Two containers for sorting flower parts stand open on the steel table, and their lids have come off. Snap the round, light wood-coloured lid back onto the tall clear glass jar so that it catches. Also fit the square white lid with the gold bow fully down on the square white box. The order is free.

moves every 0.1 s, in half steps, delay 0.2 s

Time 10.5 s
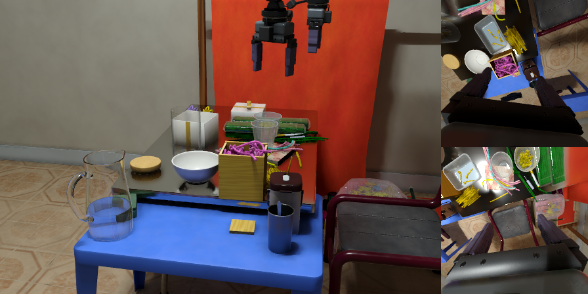C521 R576564634499600500530500595094e628467678 L535567560500600500576500434094e527451502

hold
B504497500
B513489500
B525479500
B535471500
B541467500
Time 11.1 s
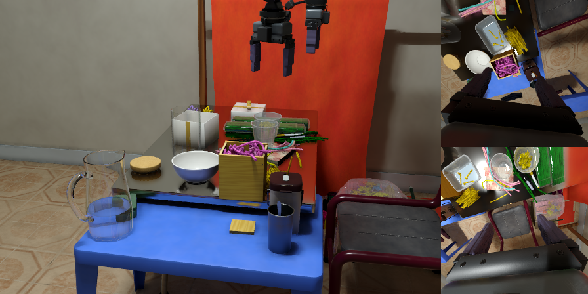C521 R574565637499600500530500595094e626467681 L532567562500600500576500434094e525451504

B541466500
B537469501
B528477501
B517487500
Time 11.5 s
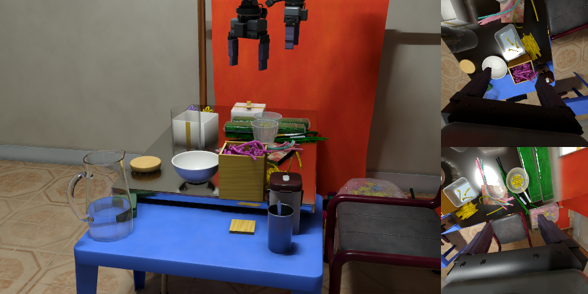C521 R558564656499600500530500595094e612467697 L517567581500600500576500435094e512451521

hold
hold
hold
hold
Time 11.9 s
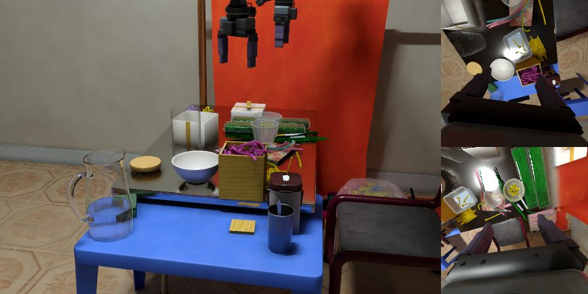C521 R553564662499600500530500596094e605467706 L512567587500600500576500435094e505451529

hold
hold
hold
hold
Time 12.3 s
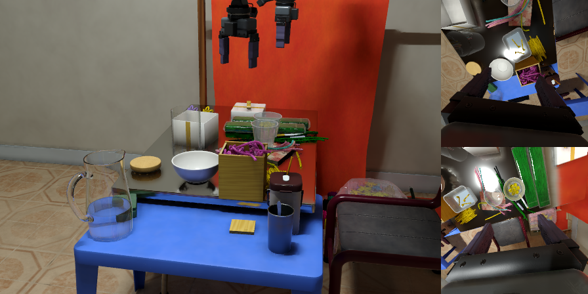C521 R554564661499600500530500596094e605467705 L512567587500600500576500435094e505451529

hold
R494500519503508502497 L484500500503494499500
R486502540507518504492 L467502497508488498500
R480502555509526508500 L452502495511482497500
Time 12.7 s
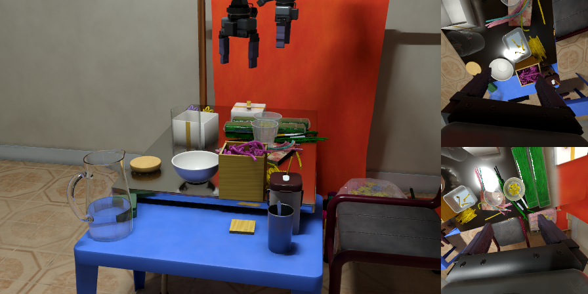C521 R553564662499600500530500595094e605467705 L512567587500600501576500435094e505451529

R477502565513530510488 L443502495514480496500
R476502574513532510500 L440502496515478497500
R476502574513532510491 L437504494515478497500
R476502574514532508500 L436504495515478495500
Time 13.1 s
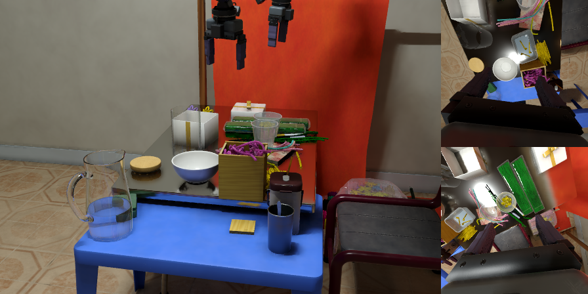C521 R549565675494599509549495587082e609466705 L501567586502600510584504446094e502453521

R477504572514534508496 L433502496515476495500
R477502572515534511500 L435502497515476497500
R476502574515532511495 L436502495515476497500
R477502572514532508500 L436502495516476496500
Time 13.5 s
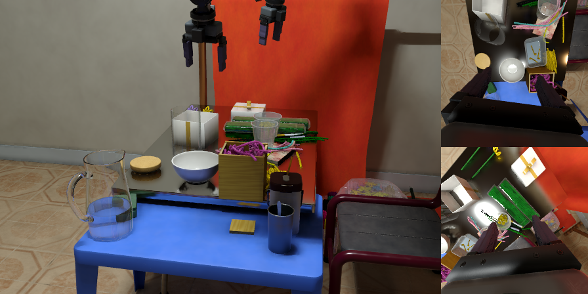C521 R544565691491597521570491571073e610466705 L487568585502598521593506463094e500457511

R477500572514532508495 L434502494516476496500
R477500572515532511500 L432502493515478497500
R479502573515532511496 L436502495515478497500
R479502573514532508500 L436502495515476497500
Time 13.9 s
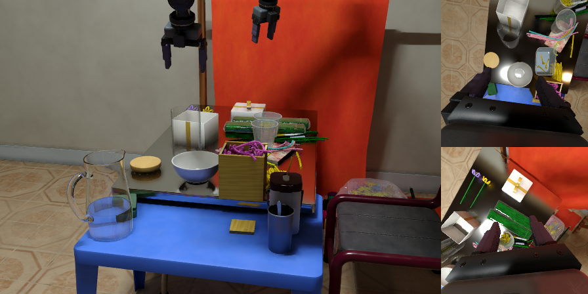C521 R538566707491594533586490551063e607467705 L472569583500595533598506481094e499462504

R477500572513532510495e465498496 L433502496516476496500
R477500572513532510500e467500497 L431500495516476496500
R479500573515534511495e465506496 L434500494515476497500
R483502571514532508500e464510495 L438502495514478496500
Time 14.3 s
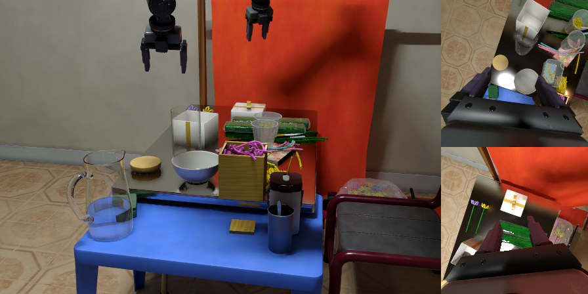C521 R534566723494590544596493527054e602467705 L458569582496590543600505499094e499467500

R482500568514530508500e460508493 L441502494514480496500
R482500559512526507500 L449502496513482498500
R487500543509520505500 L463500497508486498500
R496500523505512503500 L480500498504494500500
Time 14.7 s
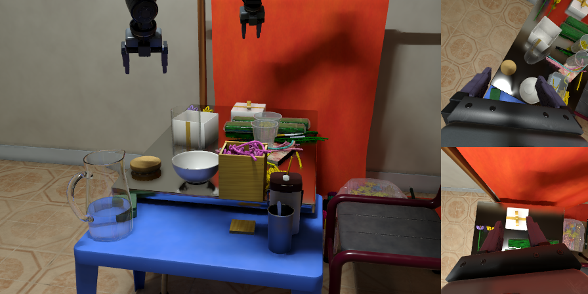C521 R529566739500584554600498503049e594469704 L444569581491585551599501516094e500473499

R499500509502504501497 L493500500502498501500
hold
hold
hold
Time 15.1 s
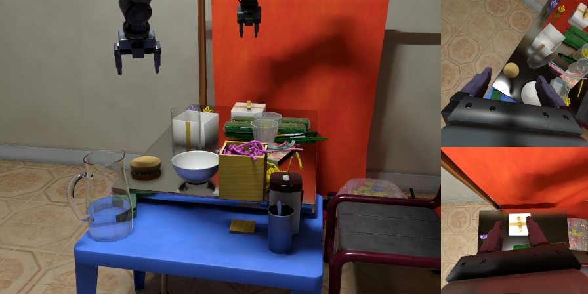C521 R528566743503583556600500495049e589470703 L440569581489584554598500520094e500475500

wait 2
R500502500 L501502498
R500508500e502506501 L500510500e500506500
R499518497e502518501 L500520500e499516502
R501528498e502528501 L502526501e500526500
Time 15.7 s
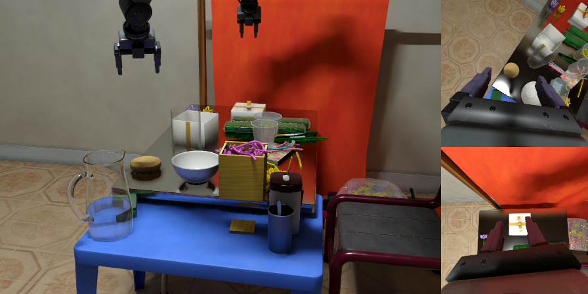C521 R528566743503583556600500495046e589470703 L440569581489584554598500520094e500475499

R502536501e500534500 L500532500e500534500
R500544500e498538499 L500544500e501542503
R498546499e498538499 L500546500e501544503
R500540500e500536500 L500540500e500540500
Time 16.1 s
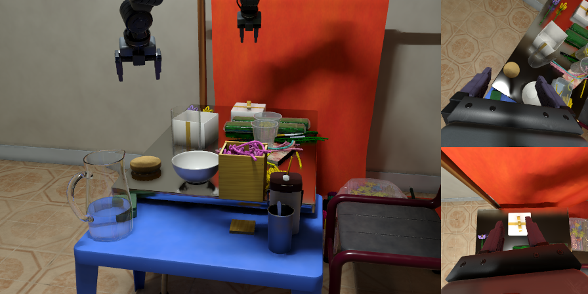C521 R528572743503583556600500495046e589476703 L440575581489584553598500520094e500481500

R500540500e502538501 L500540500e500538500
R500536500e502538501 L500538500e500536500
R500538500e502538501 L500538500e500538500
R500540500e500538500 L500538500e500540500
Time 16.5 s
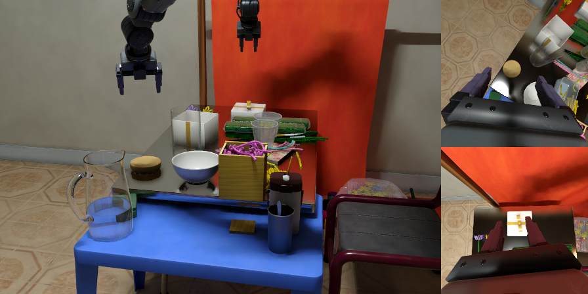C521 R528582743503583556600500495046e589484703 L440585581489584554598500520094e500490500

R500536500e502536501 L500536500e500536500
R498532499e502534501 L500534500e498534499
R500538500e502538501 L500538500e500538500
R500538500e502536501 L500536500e500538500
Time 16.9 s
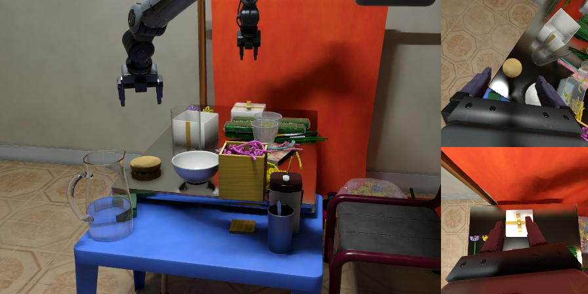C521 R528590743503583556600500495046e589493703 L440593581489584553598500520094e500498500

R500536500e500534500 L500534500e500536500
R498536499e500534500 L500536500e500536500
R500532500e502534501 L500534500e500534500
R500532500e502532501 L500534500e500532500
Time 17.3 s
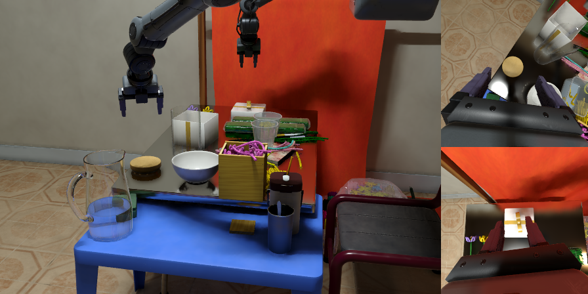C521 R528598743503583556600500495046e589501703 L441601581489584554598500520094e500507500

R500536500e502534501 L500534500e500534500
R500534500e502532501 L500532500e500532500
R500532500e502532501 L500532500e500532500
R500530500e502530501 L500530500e498532499
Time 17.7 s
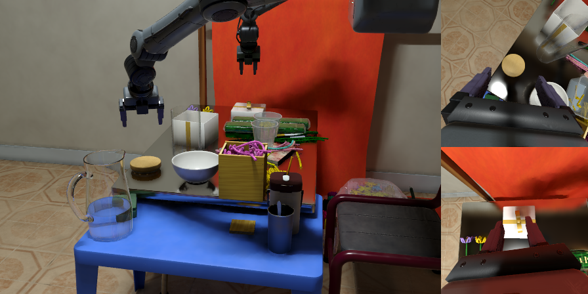C521 R528606743503583556600500495046e589508703 L441609581489584554598500520094e500514500

R500534500e502534501 L500534500e498534499
R500538500e502538501 L500538500e500538500
R500536500e502536501 L500536500e500538500
R500536500e502534501 L500536500e500536500
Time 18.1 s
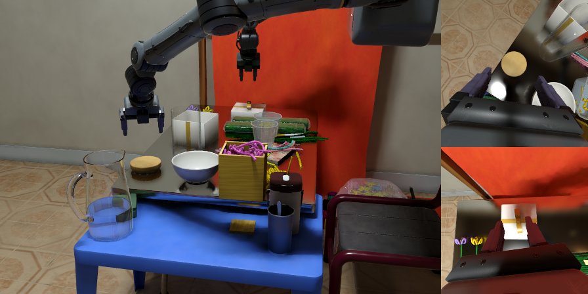C521 R528613743503583556600500495046e589516703 L440616581489584554598500520094e500521500

R500536500e502536501 L500536500e500536500
R500534500e502534501 L500536500e500534500
R500536500e502536501 L500536500e500536500
R500532500e502534501 L500532500e499534497
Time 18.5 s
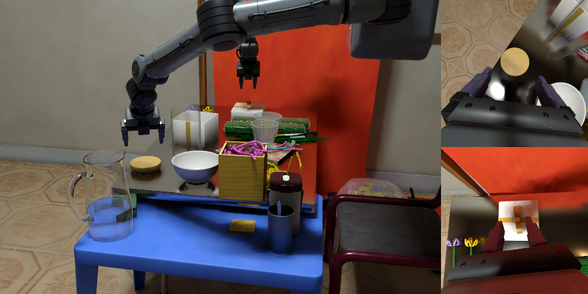C521 R528621743503583556600500495046e589524703 L441624581489584554598500520094e500530500

R500524500e505532503 L500524500e499528495
R500514500 L500514500e498520496
R500506500
hold
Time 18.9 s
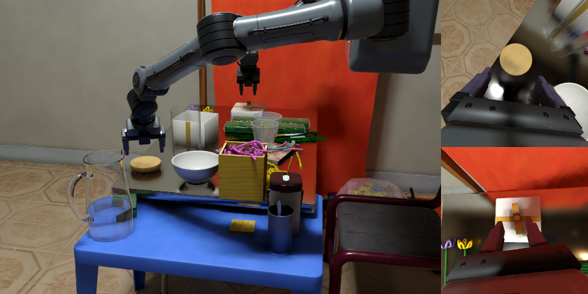C521 R528628743503583556600500495046e589532703 L441631581489584553598500520094e500537500

hold
hold
L500506500
L500522504
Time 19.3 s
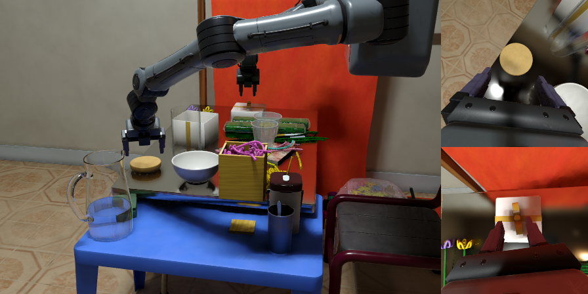C521 R528628743503583556600500495046e589532703 L440631581489584554598500520094e500538499

L499542509
L499560513
L499568518500502500500
L498558520
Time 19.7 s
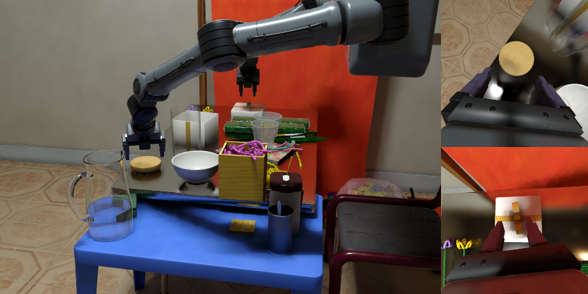C521 R528629743503583556600500495046e589533703 L440636582489584553598500520094e501541502

L496542519
L496522511
L498508503
hold
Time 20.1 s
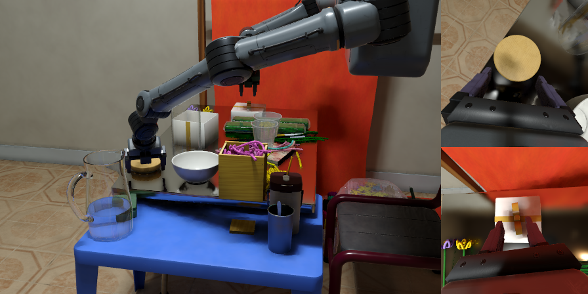C521 R528629743503583556600500495046e589533703 L440649586490584554598499519094e504551513

R500502500
L499500502
L498500511
L499502518
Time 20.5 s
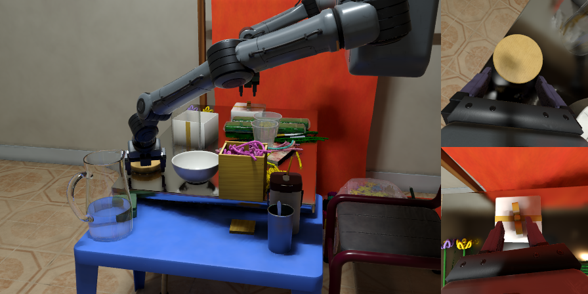C521 R528629743503583556600500495046e589533703 L440650586490584554598500519094e505552515

L498502515
L498500511
hold
L499500502
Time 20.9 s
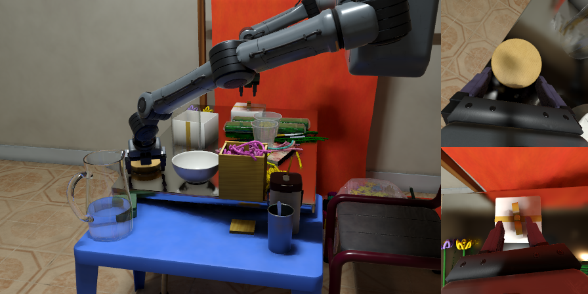C521 R528629743503583556600500495046e589533703 L439650589490584554598500519094e506553518

L500500500500500500497
L499500502500500500496
hold
hold
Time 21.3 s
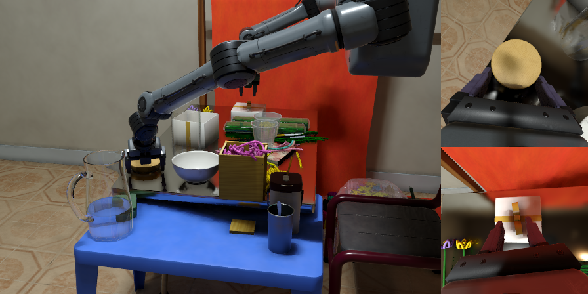C521 R528629743503583556600500495046e589533703 L439650589490584554598500519094e507553519

L501500498500500500508
hold
hold
hold
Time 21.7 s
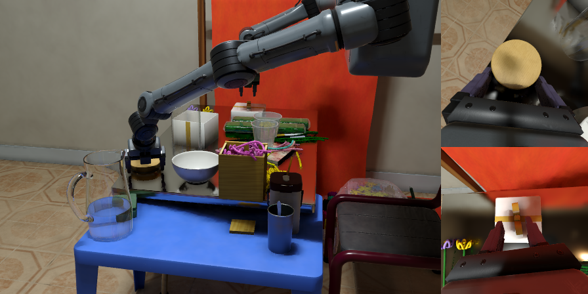C521 R528629743503583556600500495046e589533703 L439650590490584554598500519092e507553520

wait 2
L500496500500500500490
L500490500
L499474502
L499458502
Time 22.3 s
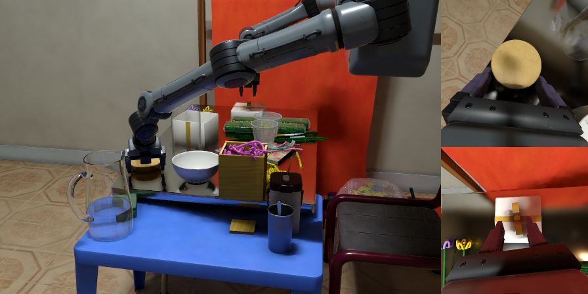C521 R528629743503583556600500495046e589533703 L439649589490584553598500519093e506553519

L500434500500498500500
L503412502500494500500
L506400506500488500500
L510400510500486500500
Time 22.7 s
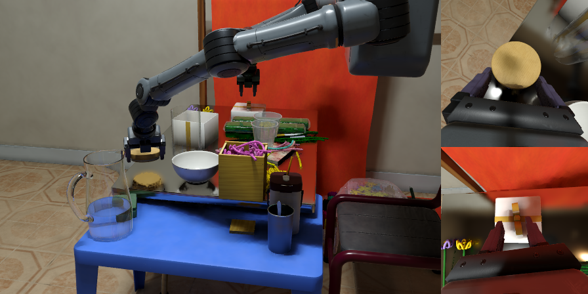C521 R528629743503583556600500495046e589533703 L439638590488584553598500521092e503546513

L513402514500484500500
L516404516501482498500
L527412525501480498500
L541426537500478500500
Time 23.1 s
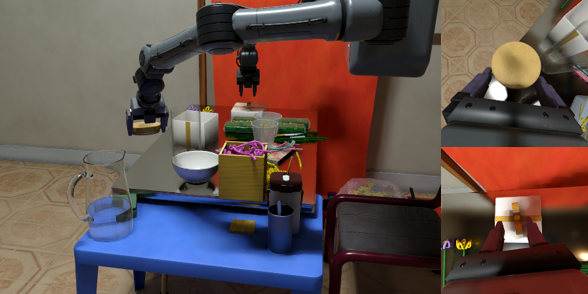C521 R528629743503583556600500495046e589533703 L442616592482584552595501532092e499531503

L557450549500478500500
L569474560500478500500
L573492565500480500500
L573500565500482500500
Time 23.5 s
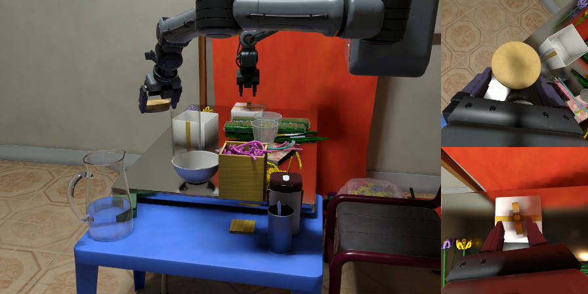C521 R528629743503583556600500495046e589533703 L452602601474584548588500548092e499523501

L573506562500482500500e506498561
L568510558500482500500e508504562
L551520541500488500500e507512548
Re500496500 L530526524500494500500e504516533
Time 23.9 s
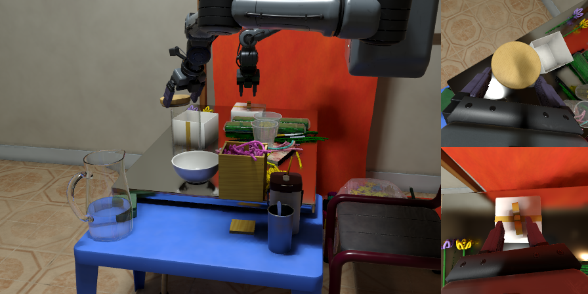C521 R528629743503583556600500495046e590533703 L468602615467584544580500560092e500523512

L513520510
hold
hold
L498500499
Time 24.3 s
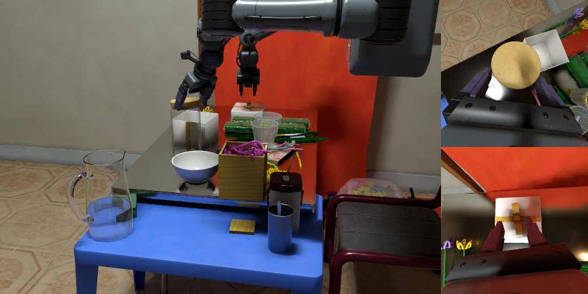C521 R528629743503583556600500495046e589532703 L474606620465584542577500564092e501525519

hold
L499504502506498506500
L499506502512498511500
L500510500512500511500
L500512500508500507500
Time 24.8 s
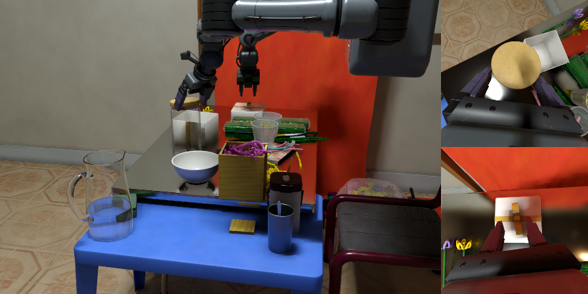C521 R528629743503583556600500495046e589532703 L473606620463582543577501564092e501526518

L500512500
L499510502
L499510502
L500510500
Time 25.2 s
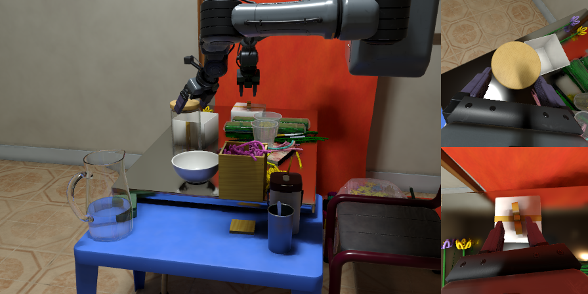C521 R528629743503583556600500495046e589532703 L473609620459578548577501564092e501529516

hold
L500502500
hold
hold
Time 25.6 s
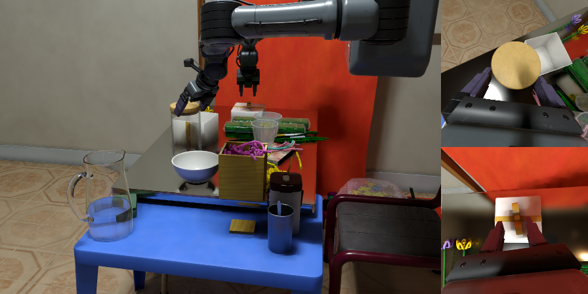C521 R528629743503583556600500495046e589532703 L473611620459578548577501564092e501530516

L500506500
L500512500
L501516498
L501518498
L501520498
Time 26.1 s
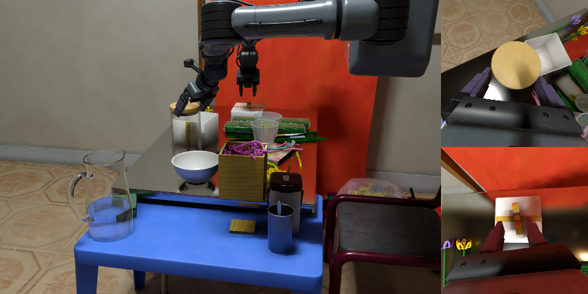C521 R528629743503583556600500495046e589532703 L473611620459577549577501564092e501530516

hold
hold
L502512497
L502506497
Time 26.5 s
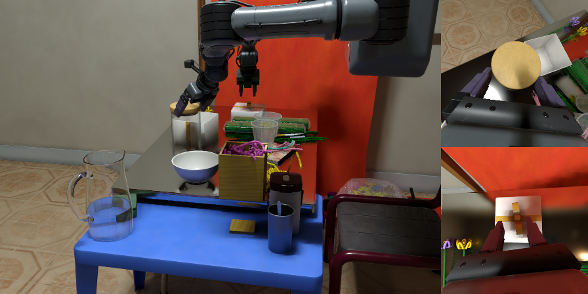C521 R528629743503583556600500495046e589532703 L473611620458576549577501564092e501531515

L501502498
L501500498
hold
L498498499
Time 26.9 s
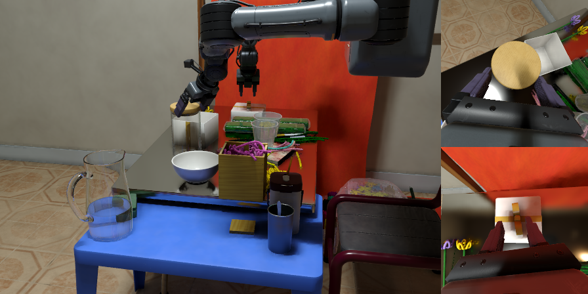C521 R528629743503583556600500495046e589532703 L473611620459577548577500564092e501530515

hold
hold
hold
hold
L500496500
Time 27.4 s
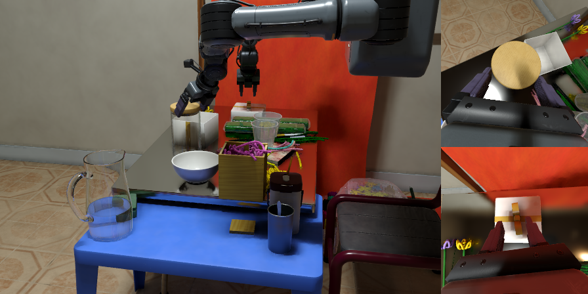C521 R528629743503583556600500495046e589532703 L473611620460578548577500564092e501530516

hold
hold
hold
L497500501
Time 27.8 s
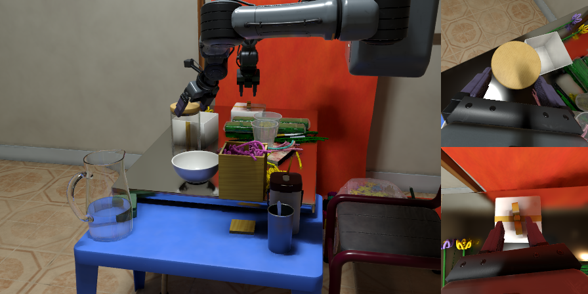C521 R528629743503583556600500495046e589532703 L473611620459578547577501564092e501530516

L498504499502502501510
hold
hold
hold
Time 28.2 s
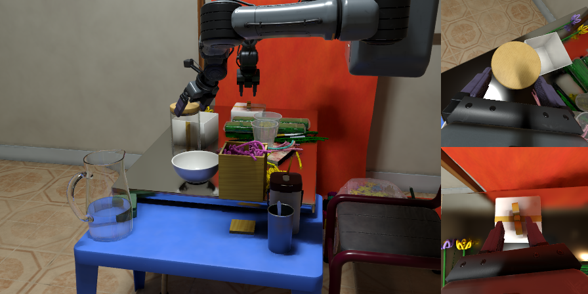C521 R528629743503583556600500495046e589532703 L473611620459577548577501564092e501530516

hold
hold
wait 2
R502512508502500501497 L503504499
R506526517502500501494 L506506497
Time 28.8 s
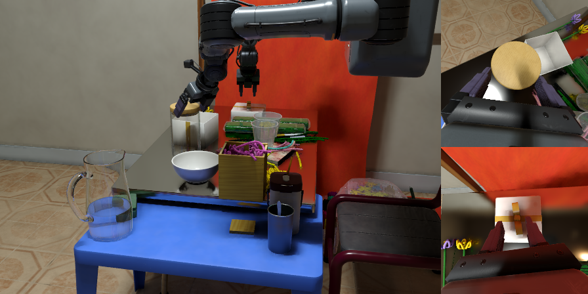C521 R528629743503583556600500495046e589532703 L473612619459577548577501564094e501530515

R507532520 L517494482
R505534519499500502493 L526478467
R506534517 L524464447
R504532514 L520460429499500497500
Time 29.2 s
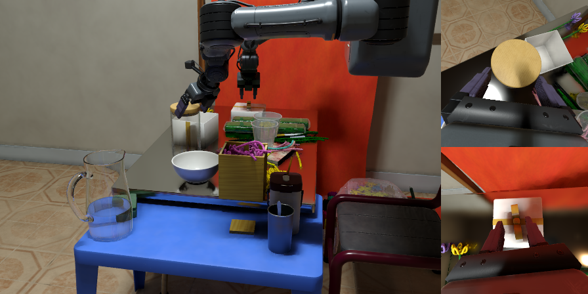C521 R529633746503583556600500495040e589534703 L475611618459577548577501564094e500530514

R501530510 L516456417
R499524506 L514458416498500496500
R501512503 L511464428e504468433
R501502503 L509472448e505472452
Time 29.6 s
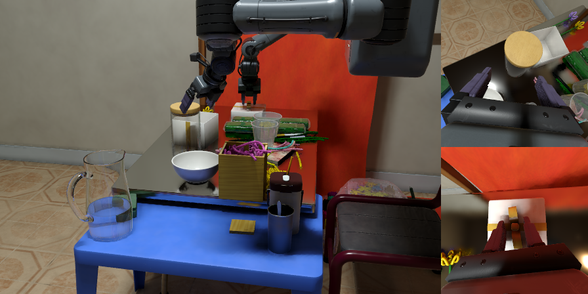C521 R530640750502583556600501495039e587537702 L480603604460578548577500564094e499524499

L504486472
hold
L500500500
R500500500
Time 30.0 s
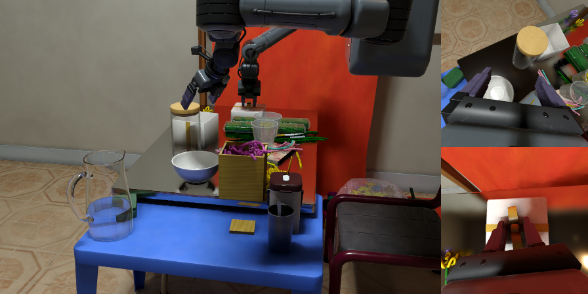C521 R530642750502583556600501495039e586538702 L482597592460579548577500564094e500519487

R501500498500500500493
hold
hold
R499500502500500500493
